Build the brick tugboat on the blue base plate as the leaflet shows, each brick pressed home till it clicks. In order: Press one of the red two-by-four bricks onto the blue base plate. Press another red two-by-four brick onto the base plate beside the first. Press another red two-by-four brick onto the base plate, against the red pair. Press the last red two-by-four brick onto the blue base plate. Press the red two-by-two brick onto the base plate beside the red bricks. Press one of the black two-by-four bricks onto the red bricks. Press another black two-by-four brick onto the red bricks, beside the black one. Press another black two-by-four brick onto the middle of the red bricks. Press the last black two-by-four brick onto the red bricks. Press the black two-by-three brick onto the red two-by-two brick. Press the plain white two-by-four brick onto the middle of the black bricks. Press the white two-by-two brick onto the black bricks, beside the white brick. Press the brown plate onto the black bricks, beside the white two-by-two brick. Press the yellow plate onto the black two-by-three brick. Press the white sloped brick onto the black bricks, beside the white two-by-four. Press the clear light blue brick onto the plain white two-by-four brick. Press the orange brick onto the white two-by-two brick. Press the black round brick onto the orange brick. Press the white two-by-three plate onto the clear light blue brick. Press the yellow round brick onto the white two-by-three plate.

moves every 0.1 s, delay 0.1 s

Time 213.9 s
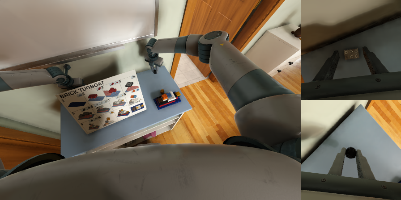C561 R511664405509598519590500457030e570563348 L374668367495595530599500516068e345555284 E495561

R513479442498478500500e545477496
R514480442498478500500e542480494
R514480442498477500500e541480492
R514480442498477501500e538482491
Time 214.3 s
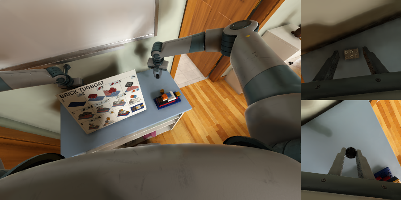C561 R515658388504598519598500479030e586555346 L374668367495595530599500516068e345555284 E495561

R514481442499477500500e536484490
R514480442500477500500e532483490
R513481442500477500500
R513482443500477500500
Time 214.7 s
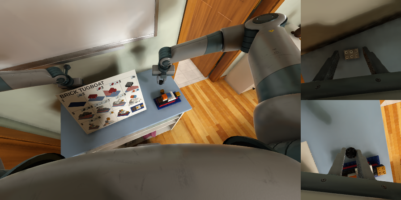C561 R520650366498598520599500510030e598549342 L374668367495595530599500516068e345555284 E495561

R513489446500479500500
R512496452501481500500
R509505464501486500500e510503495
R506513476501490500500
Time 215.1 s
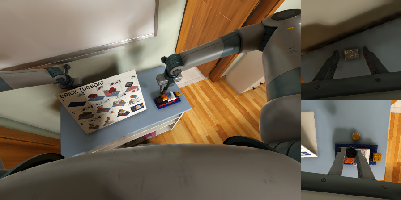C561 R523648351493598520595500531030e606548339 L374668367495595530599500516068e345555284 E495561

R503513488
hold
hold
hold
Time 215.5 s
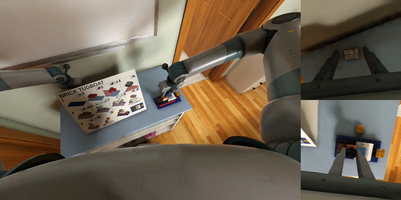C561 R524651346492598520593500537030e606549339 L374668367495595530599500516068e345555284 E495561

hold
hold
hold
R500500500
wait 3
R501501500
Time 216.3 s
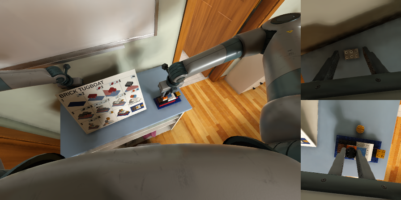C561 R524651347492598520593500537030e606549339 L374668367495595530599500516068e345555284 E495561

R502503500499500500500
R502504500
R501504500
R501503499
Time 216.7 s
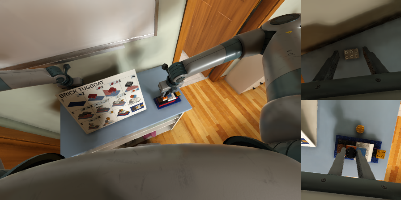C561 R524652347492598519593500537030e606550339 L374668367495595530599500516068e345555284 E495561

R501504499
R501506499
R501508500
R501510500
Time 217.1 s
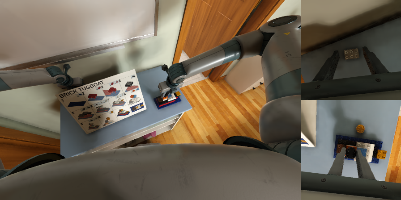C561 R524654347492598519593500537030e606551339 L374668367495595530599500516068e345555284 E495561

R500513500
R500512500
hold
hold
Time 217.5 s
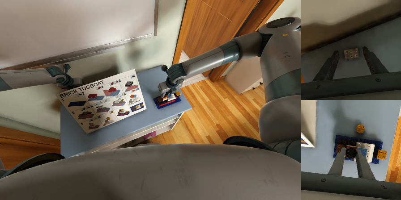C561 R524655348492598520593500537030e605552340 L374668368495595531599500516068e345555285 E495561

R501506500 L501506500
R501501499 L501512499
R501500499 L501517499
R501500499500500500515 L501517499
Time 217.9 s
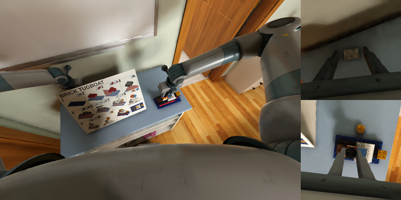C561 R524654347492598519593500537032e606552339 L374672367495595530599500516068e346557285 E495561

L501513499
L501509498
L501504498
hold
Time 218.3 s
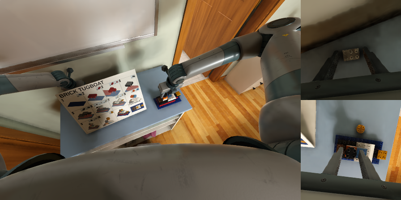C561 R524654347492598519593500537045e606552339 L374675367495595530599500516068e347559286 E495561

hold
hold
L501499499500499500460
R501499499 L501499499500499500460
L501499499500500500460
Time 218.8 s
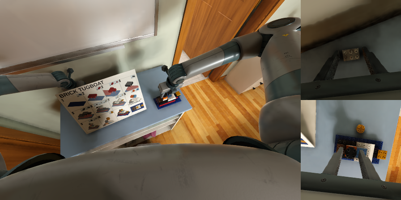C561 R524654347492598519593500537045e606552339 L374676367495595530599500517047e347559286 E495561

L501499499500500500490
L501499499500500500490
L500499499500500500490
hold
hold
L501499499
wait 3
R501490499 L502490499500501500500
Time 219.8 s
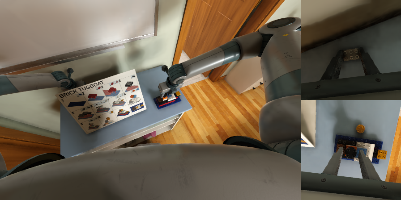C561 R524654347492598519593500537045e606552339 L374676367495595530599500517046e347559286 E495561

R503481499 L504480499499503500500e499488500
R515474498498500499500 L511470498497508501500e499483501
R531474497497500499500 L519467496495513501500e501480505
R550480496495500498500 L526469494493518501500e504481510
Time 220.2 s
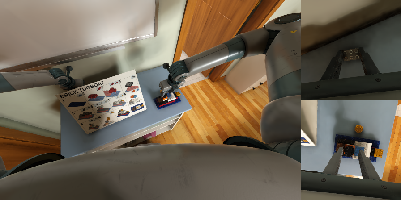C561 R530647347493598517593500537045e611547336 L378667366497596527600501506046e346555286 E495561

R563485495494500498500 L530470494492520500500
R570489494493500497500e553482461 L534471495492520500500
R572491494493500497500e552486457 L536471496492518500500
R572493494493500497500e548491455 L537471496494515500500
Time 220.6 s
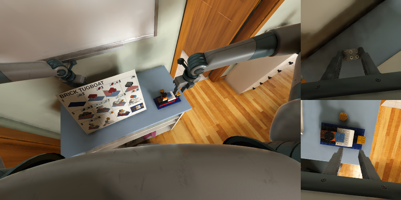C561 R553643345496599510593500537045e629540323 L389657365502598518599501483046e347549289 E495561

R570494494493500497500e547503452 L538471497495511500500
R564496494493500497500 L537471497497508501500
R556498494494500497500 L539471499497505501500
R543502496 L543470500
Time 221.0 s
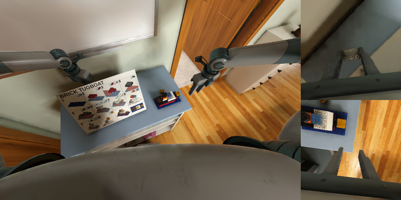C561 R573642344498600502593501537045e644541307 L400649364503599515597501474046e351544295 E495561

R530505497497500498500 L548468502498500501500e522484528
R517505498 L555466504499497502500e529480534
L561464508500495503500e537477540
L566466511500493503500e546479545
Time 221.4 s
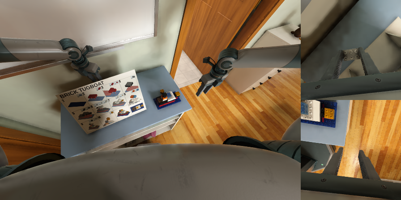C561 R581644343500600500593500537045e647542302 L418638366500599513597503477046e360537305 E495561

L567468514501491503500e551480545
L568473515501489503500
L568479516502489503500
L568486516503488502500
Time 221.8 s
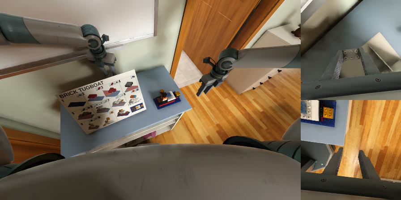C561 R581644343500600500593500537045e647542302 L442628371494599514599507488046e378531320 E495561

L567492515503489502500e564498537
L563498514503489502500e562501532
L561503513504489501500e562503528
R499499499 L560511512504489500500e563509525
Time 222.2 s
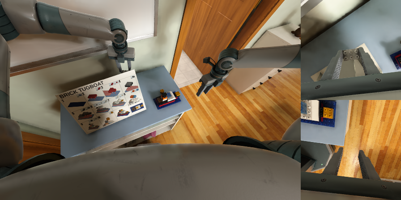C561 R581644343500600500593500537045e647542302 L467627377489598516599510504046e399530331 E495561

L561517512505489500500e564515522
L561526511505490500500
L559533509505490499500
L554543506505490498500
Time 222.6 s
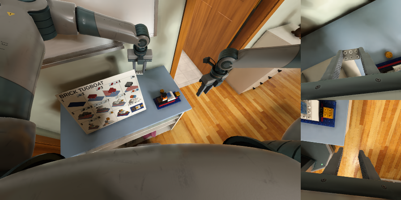C561 R581644343500600500593500537045e647542302 L486635380487597519598510516046e421537338 E495561

Re499499502 L549551504506489497500e553541507
L539560500507489497500
L530564497508490496500
L520563494507492496500
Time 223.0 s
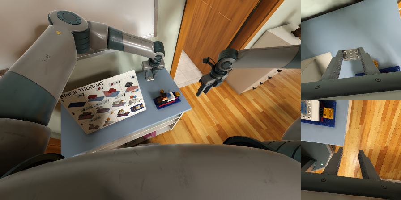C561 R580645343500600500593500537045e646542302 L502658381487596525595505531046e437552340 E495561

L514557494506493496500e520542496
L508546495504495497500e514534495
L505534496503497498500e512526496
L501521498
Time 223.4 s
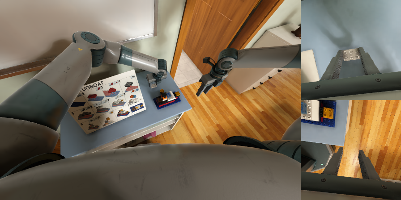C561 R580644343500600500593500537045e646542302 L505673380488595528593501536046e443564338 E495561

L500514498
L499508499
L499505499
L499502499
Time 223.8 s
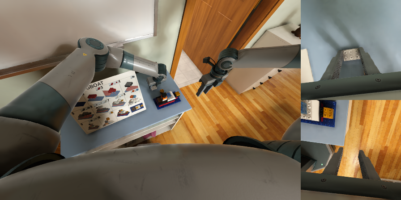C561 R580644343500600500593500537045e647542302 L505676380489595529593500536046e443567338 E495561

hold
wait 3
R498498499 L498499499
L497500499
hold
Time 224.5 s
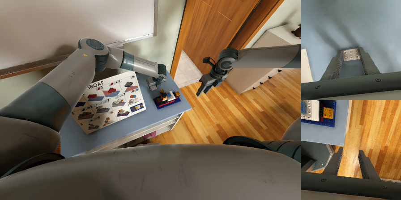C561 R580644343500600500593500537045e646542302 L505676380489595529593500536046e443568338 E495561

R498499498
hold
hold
hold
L499499499500500500514
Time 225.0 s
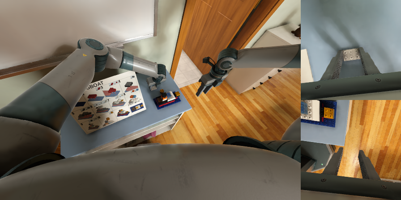C561 R580644343500600500593500537045e646542302 L505676380489595529593500536046e443568338 E495561

hold
hold
hold
hold
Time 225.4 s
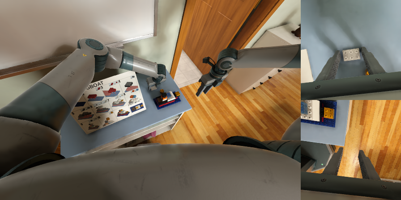C561 R580644343500600500593500537045e646542302 L505676380489595528593500536060e443568338 E495561

hold
L499494499
L499486499500502500500
L499479499498507502496
L499477498496515503500
L500481498493524505500e500483503
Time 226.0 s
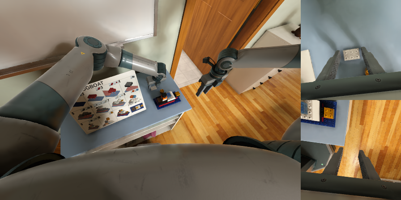C561 R580644343500600500593500537045e646542302 L505672380489595528595502532056e442564338 E495561

L500486498491531505500
L500492497490535506500
L500495498489537505500
L500497498490538505500
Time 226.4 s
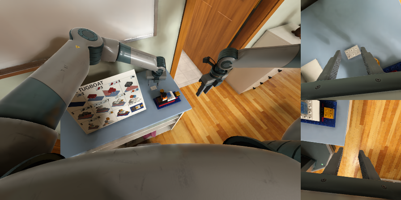C561 R580643343500600500593500537045e646542302 L505667379492597521599509495057e440559339 E495561

L499497498490539504500e501500500
L499498497491539503500
L499497497491539502500
L500498497491538501500
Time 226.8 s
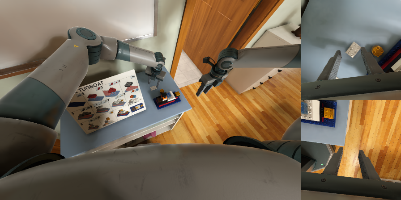C561 R580644343500600500593500537045e646542302 L505667379495599513586511450057e440559339 E495561

L500498498492536500500
L500499498493533500500e502506499
L499500498494531499500
L500502498495526499500
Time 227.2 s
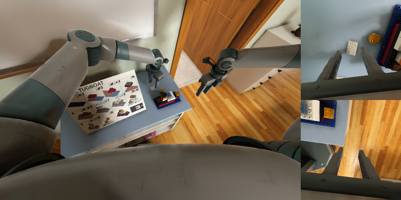C561 R580644342500600500593500537045e646542302 L505667378498600504558504418057e439561339 E495561

L500505498497520499500
L499506498498513499500
L499505498
hold
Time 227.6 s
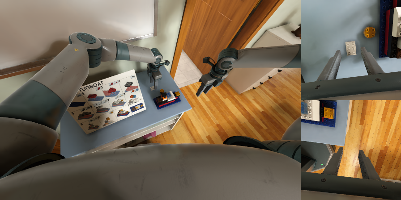C561 R580644342500600500593500537045e646542302 L505669378500600500537500407056e439564339 E495561

hold
hold
L499505499
L499511499
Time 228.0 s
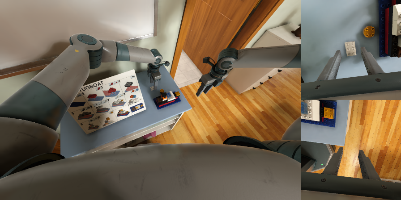C561 R580644343500600500593500537045e646542302 L505669378500600500537500407056e439564338 E495561

L499517499
L500517499
L500515499
L499510499
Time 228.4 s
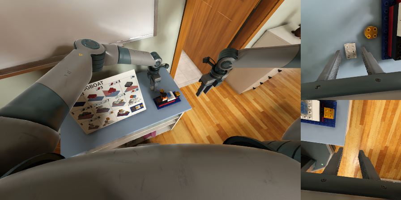C561 R580644342500600500593500537045e646542302 L505676378500600500537500407056e441569337 E495561

L499506499
hold
hold
hold
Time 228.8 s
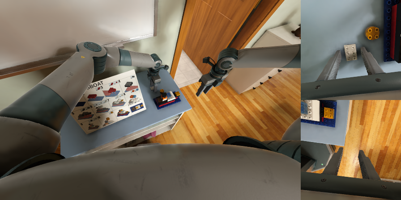C561 R580644342500600500593500537045e646542302 L505677378500600500537500407056e441570337 E495561

L499498499500500500460
L499498498500500500460
L499499499500500500460
L499499499501500500490
L499499499501500500490e504499500
